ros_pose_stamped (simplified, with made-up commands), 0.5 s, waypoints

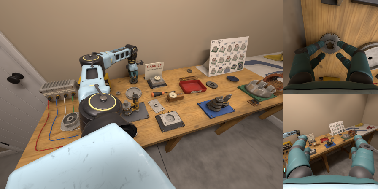R 336 -337 1349, 67 74 -7, 73 -68 -9, 112, tips 19 -66 131, 19 66 131, -19 66 131, -19 -66 131. L 371 670 927, 2 2 -100, -14 -99 -2, 30, tips 18 23 131, 19 -23 131, -19 -23 131, -19 23 131. Base. Head 59 46. Camera 94 70 1395, 36 60 -72, 86 -51 0
right_pose: {position: {x: 0.3357, y: -0.3372, z: 1.3488}, orientation: {x: -0.683, y: -0.265, z: -0.611, w: 0.302}}
right_gripper: {position: 0.1117}
right_thumb: {thumb_x: 0.0186, thumb_y: -0.0658, thumb_z: 0.1312}
right_index: {index_x: 0.0186, index_y: 0.0657, index_z: 0.1312}
right_middle: {middle_x: -0.0186, middle_y: 0.0657, middle_z: 0.1312}
right_ring: {ring_x: -0.0186, ring_y: -0.0657, ring_z: 0.1312}
left_pose: {position: {x: 0.3710, y: 0.6697, z: 0.9271}, orientation: {x: -0.997, y: 0.071, z: -0.010, w: 0.009}}
left_gripper: {position: 0.0296}
left_thumb: {thumb_x: 0.0185, thumb_y: 0.0229, thumb_z: 0.1312}
left_index: {index_x: 0.0186, index_y: -0.0228, index_z: 0.1309}
left_middle: {middle_x: -0.0186, middle_y: -0.0228, middle_z: 0.1308}
left_ring: {ring_x: -0.0186, ring_y: 0.0230, ring_z: 0.1308}
base: {forward: 0.0000, left: 0.0000, turn_left: 0.000}
head: {pan: 1.031, tilt: 0.799}

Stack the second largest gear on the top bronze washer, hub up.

right_pose: {position: {x: 0.3347, y: -0.3374, z: 1.3490}, orientation: {x: -0.682, y: -0.265, z: -0.611, w: 0.302}}
left_pose: {position: {x: 0.3701, y: 0.6709, z: 0.9077}, orientation: {x: -0.997, y: 0.071, z: -0.005, w: 0.000}}
left_gripper: {position: 0.0297}
left_index: {index_x: 0.0186, index_y: -0.0234, index_z: 0.1312}
left_middle: {middle_x: -0.0186, middle_y: -0.0234, middle_z: 0.1310}
left_ring: {ring_x: -0.0186, ring_y: 0.0230, ring_z: 0.1307}
